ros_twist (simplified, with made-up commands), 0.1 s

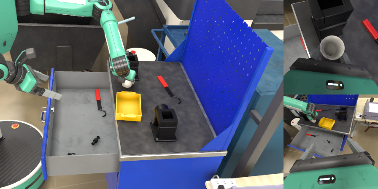R 598 -116 1148, 36 70 -62, 90 -44 1, 110. L 623 410 885, -9 58 -81, 99 15 0, 58. Camera 1199 -717 1809, -31 72 -62, 87 48 13

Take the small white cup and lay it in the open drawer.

right_twist: {linear: {x: 0.000, y: 0.000, z: 0.000}, angular: {x: 0.00, y: 0.00, z: 0.00}}
right_gripper: {position: 0.110}
left_twist: {linear: {x: -0.016, y: -0.023, z: 0.071}, angular: {x: -0.17, y: -0.05, z: -0.26}}
left_gripper: {position: 0.049}
